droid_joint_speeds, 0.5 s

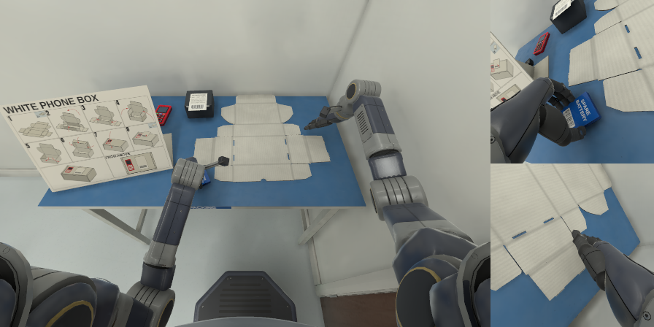R joints 27 58 -36 48 37 -83 -25, 616 -303 864, -31 -14 -94, 86 37 -34, 29, tips 55 104 74, 26 141 100, 4 153 102, -17 145 97, -40 123 85. L joints -8 6 -6 102 -22 -79 38, 473 173 820, 0 0 -100, -91 -42 0, 50, tips 16 -15 124, 20 -80 125, 4 -80 125, -13 -77 121, -28 -77 109. Torso joints 594. Base. Head 0 55. Camera 106 -1 1444, 57 0 -82, 0 -100 0

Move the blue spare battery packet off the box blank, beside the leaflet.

[0.00, 0.00, 0.00, 0.00, 0.00, 0.00, 0.00, 0.70, 0.000, 0.000, 0.000, 0.000, 0.000, 0.000, 0.000, 0.000, 0.000, 0.000, 0.000, 0.000, 0.000, 0.000, 0.000, 0.00, 0.11, 0.00, 0.14, 0.02, -0.24, -0.09, 0.64, 0.000, 0.000, 0.000, 0.000, 0.002, -0.002, 0.000, 0.000, 0.000, 0.000, 0.000, 0.000, 0.000, 0.000, 0.000, 0.000, 0.000, 0.000, 0.000, 0.00, 0.00]
